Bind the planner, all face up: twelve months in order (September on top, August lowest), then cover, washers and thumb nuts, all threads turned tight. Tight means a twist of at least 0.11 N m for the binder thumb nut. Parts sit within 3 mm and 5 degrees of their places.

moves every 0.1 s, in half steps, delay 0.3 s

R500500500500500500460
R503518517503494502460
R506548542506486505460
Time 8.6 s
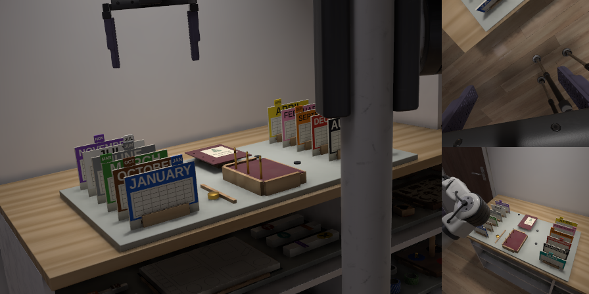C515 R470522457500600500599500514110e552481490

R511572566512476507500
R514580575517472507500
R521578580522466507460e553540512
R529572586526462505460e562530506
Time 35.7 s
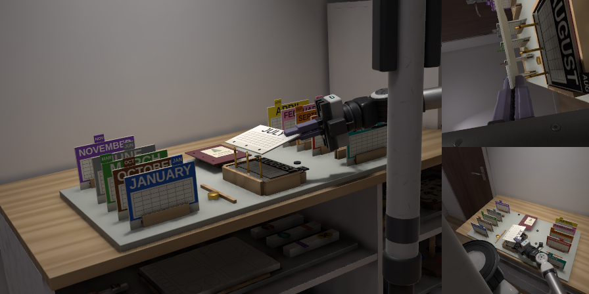C515 R527576536403518486517598510002e667548514

hold
R500506500
R499514502502502501500
R499518502
R500518500
R500522500
R500526500
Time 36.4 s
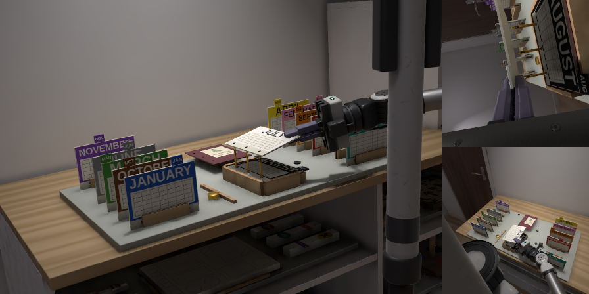C515 R527577536403518487517598510002e667549514

R498534499e492516497
R498538499
R500538500
R500532500
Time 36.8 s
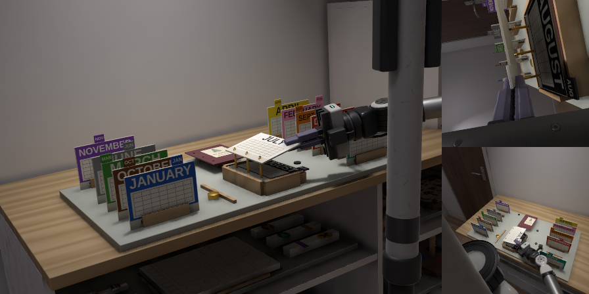C515 R527581536402518487517598510002e666553512

R498520499
hold
hold
hold
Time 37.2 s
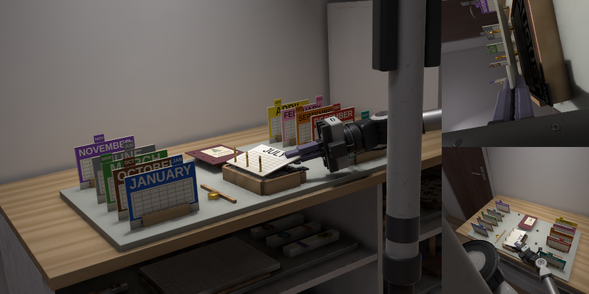C515 R526588536402518487516598510002e664557510

R500500500500498500510
hold
hold
hold
hold
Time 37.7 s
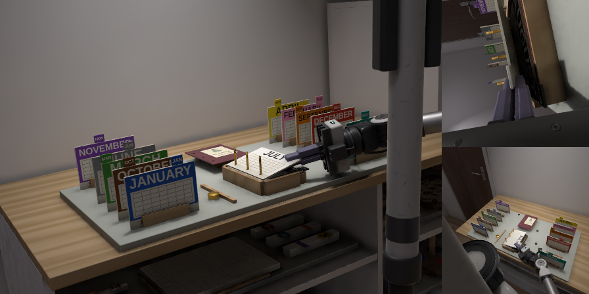C515 R526589536402518487517598510002e664558510

hold
R521496498
R544492495
R555490493
R549486494
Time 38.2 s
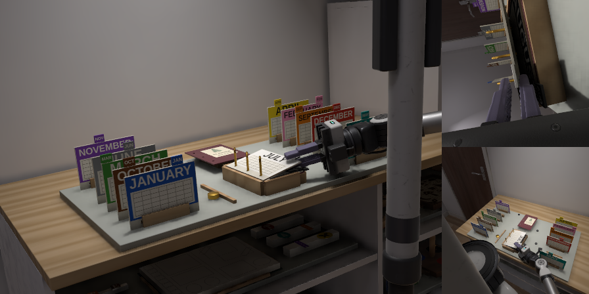C515 R526589536403518487516598511012e664558510

R535478496503498500500
R521466498507494498520
R501456498512488497500e509460532
R483450500518482496500
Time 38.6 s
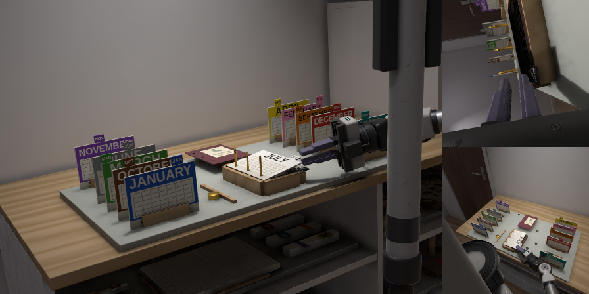C515 R536588535402518487517598511012e669555501

R464452501524478495500
R454456501528476493500
R450464503530474493500
R448468504530474493500e454452603
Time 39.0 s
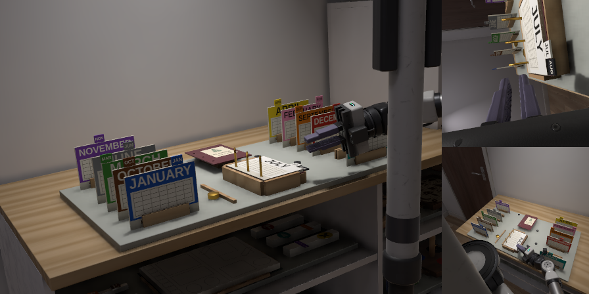C515 R537579535404521481518596520014e671548505

R444472506530474493500e447448602
R442476504530474493500e440446598
R440480503530474493500e434450590
R440482503530474493500e426448584
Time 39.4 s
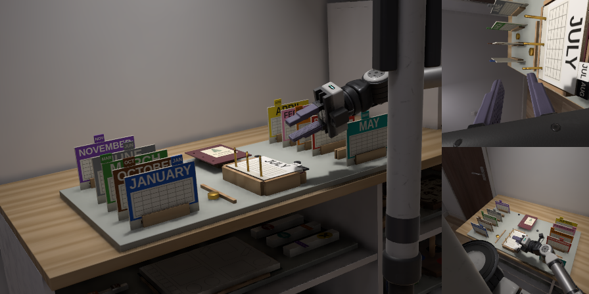C515 R527572535410531470517589542032e664539525

R439482505530474493500e420446578
R439486505530474493500e416450570
R438488507530474493500e414448563
R438490507530474493500
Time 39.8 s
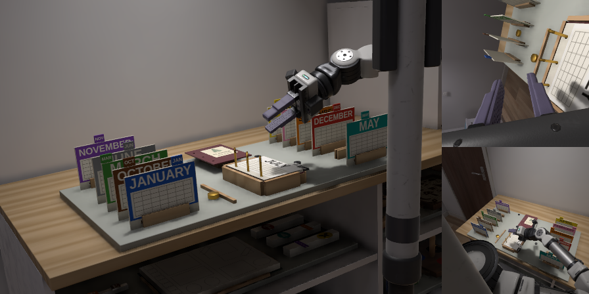C515 R515567536419543462512577563032e651528544

R438490507529474491500
R437492508529474491500
R438494509530474493500e408454534
R438496509530474493500e405454527
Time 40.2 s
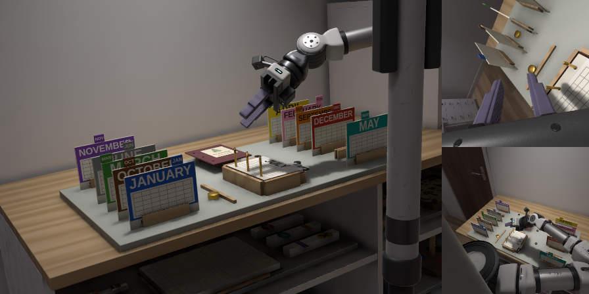C515 R502564537429556458502562579032e633518557

R438496509530474493500e403454520
R437498508530474493500
R437498511530474493500
R437500511530474493500
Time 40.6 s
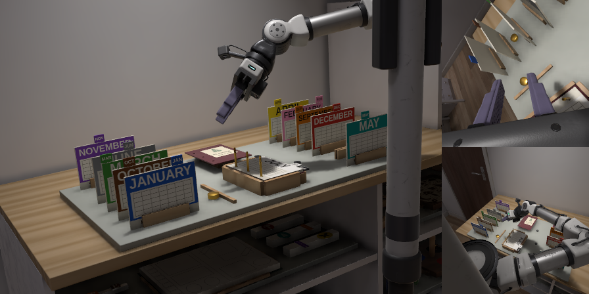C515 R490563538440568458489545589032e614509564

R436502513530474493500e407470498
R436504513530474493500e403472493
R438506514532474491500e407476488
R439508512530474493500e407482484
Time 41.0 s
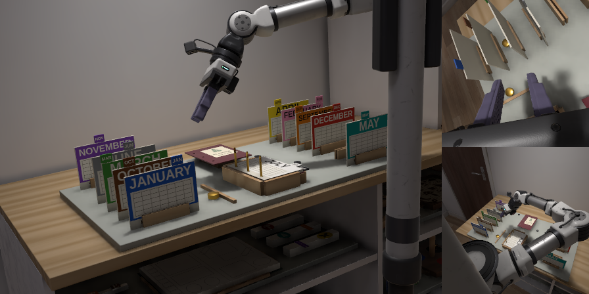C515 R477563540451579464474526593032e594503566

R434512511526478495500e410488481
R434516511522482494500
R447518508514488495500
R463520503507494498500
